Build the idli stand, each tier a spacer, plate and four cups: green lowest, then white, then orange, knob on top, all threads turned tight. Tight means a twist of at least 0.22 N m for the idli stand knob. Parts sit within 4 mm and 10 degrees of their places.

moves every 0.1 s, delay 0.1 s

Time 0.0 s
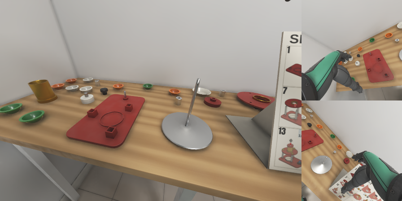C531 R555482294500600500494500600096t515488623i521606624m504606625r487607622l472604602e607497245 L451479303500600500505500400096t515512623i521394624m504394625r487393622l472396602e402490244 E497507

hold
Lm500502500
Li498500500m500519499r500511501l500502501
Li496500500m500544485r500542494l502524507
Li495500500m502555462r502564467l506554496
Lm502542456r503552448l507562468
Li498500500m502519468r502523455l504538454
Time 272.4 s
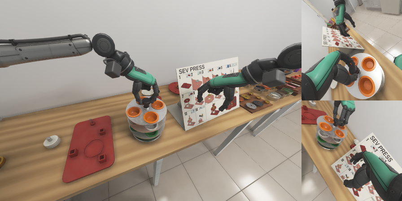C540 R558567324500600498428501569064t515508625i523586625m506586626r490540566l478539559e626535243 L494563326499600502402499481028t516474624i524431625m506431625r490459557l479459552e399520280 E500532

L500500501498557500500r500499499e540515528
L500500500498557500500t498488497m500507498r500498499
L500500500499557500500t498490497i499505499m500506498e550505523
L500500500499554500500t498493498i500504499m500505499
L500500500499544501500t498494498i500503499m500504499e545498514
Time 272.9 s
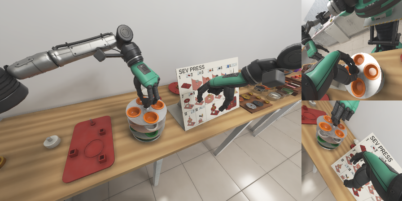C540 R558568324500600498428501569064t515508625i523586625m506586626r490540566l478539559e625535243 L494564326501600502431499572028t515474624i524431625m506431625r490457556l478458551e418528293 E500532

L500500500499532501500m500505499
L500500499499517501500t498492498i499504499
Lt499488498i499506499m500507498
Lt500484496i499507498m500508497
hold
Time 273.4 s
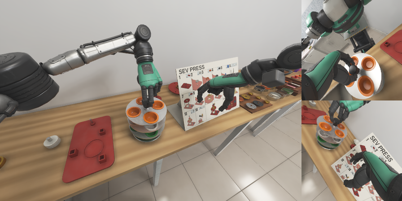C540 R558568324500600498428501569064t515508625i523586625m506586626r490540566l478539559e625535243 L494564326501600501473500596028t515475624i524431625m506431625r490457556l478458551e431527296 E500532

L500500500500498501500t500490497i499504499m500505498
L500499500500493501500t500498500i500501500m500501500
L500499499500486501500t500501500i500499500m500499500
L500500499500475500500t500502500i500498500m500499500e477500495
L500500500500465500500t501502500i500497500m500498500
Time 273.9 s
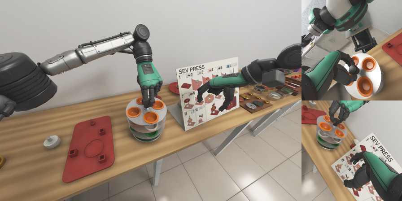C540 R558568324500600498428501569064t515508625i523586625m506586626r490540566l478539559e625535243 L494563326499600500463499593030t514476624i524431625m506430625r490457556l478458551e429528296 E500532

L499499500500456500500t501502500i500497500m500497500e459497486
L499499500501450500500
L499499499501447499500t500502500r500501504l500500502e453492476
L500499499501446499500l500501503
L500499499501446499500t501501500r500502507l501502506
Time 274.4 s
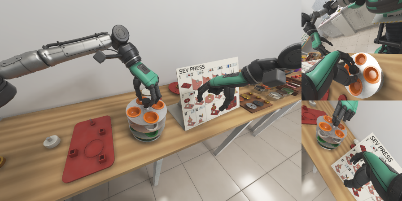C540 R558567324500600498428501569064t515508625i523586625m506586626r490540566l478539559e626535242 L494564326498600501408498540036t514478624i524427625m507427625r490457557l478458551e409526288 E500532

L501500499501447499500e475478475
L501499499501449499500r499500503l500500503
L500498499501451499500r500500502l500500502
L500499499500452499500r500500502l500500502
L501499500500451499500
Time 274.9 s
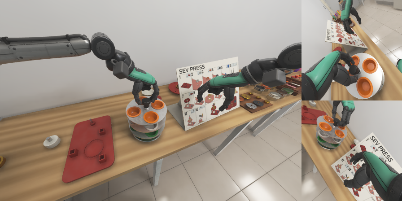C540 R558567324500600498428501569064t515508625i523586625m506586626r490540566l478539559e626535243 L494563326499600501413499450037t515479624i524427625m507427625r490459563l478460557e398514277 E500532

L501500500500450500500e522468500
L501499500501448501500r500501501l500501501
L500499500501446501500
L501500500501446500500e546475511
L500500500500446500500
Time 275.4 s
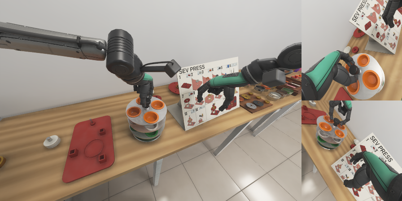C540 R558567324500600498428501569064t515508625i523586625m506586626r490540566l478539559e625535243 L494563326500600500485500401037t515479624i524427625m507427625r490460566l478461560e409500278 E500532

L500499500500446501500
L501499499500446501500e553492511
L501500499500446501500
L501500499500446501500
L500500499499447500500e540508509
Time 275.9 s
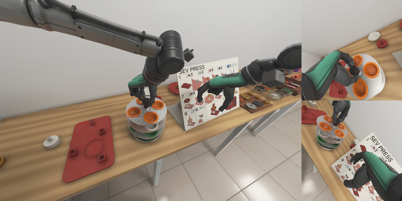C540 R558568324500600498428501569064t515508625i523586625m506586626r490540566l478539559e625535243 L494563326500600501572501431037t515479624i524427625m507427625r490460566l478461560e434494283 E500532

L500500499499454500500
L500500499500465500500e523505503
L500500499500479501500
hold
hold
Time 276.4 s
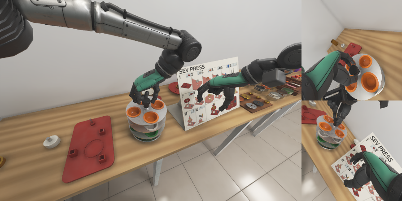C540 R558567324500600498428501569064t515508625i523586625m506586626r490540566l478539559e625535242 L494563326499600501600501495037t515479624i524427625m507427625r490460566l478461560e448497286 E500532

hold
hold
L500500500500506499500t500498500m500502500
L499500500500513498500t500495500i500504500m500505500
L499500500500523498500e486491495
L499500500500532499500t499500500
